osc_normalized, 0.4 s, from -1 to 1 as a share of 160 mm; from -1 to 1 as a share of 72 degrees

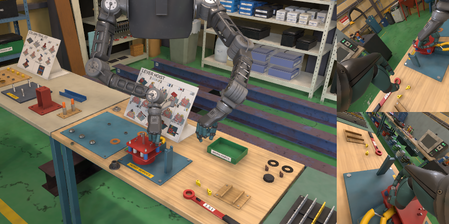R 505 -28 83, 0 1 -100, 100 -10 0, 4, tips 19 34 107, 18 62 108, 7 45 63, -10 43 55. L 667 165 215, -1 0 -100, -32 95 1, 17, tips 15 -25 125, 15 -70 125, 6 -43 74, -10 -40 66. Base. Camera 1833 -68 947, -88 6 -46, 6 100 2

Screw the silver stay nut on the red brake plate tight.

[-0.001, -0.002, 0.000, 0.002, 0.000, -0.076, 1.00, 0.000, 0.000, 0.000, 0.000, 0.000, 0.000, 0.000, 0.000, 0.000, 0.000, 0.000, 0.000, 0.000, 0.000, 0.000, 0.000, 0.000, 0.000, 0.65, 0.000, 0.000, 0.000, 0.000, 0.000, 0.000, 0.000, 0.000, 0.000, 0.000, 0.000, 0.000, 0.000, 0.000, 0.000]
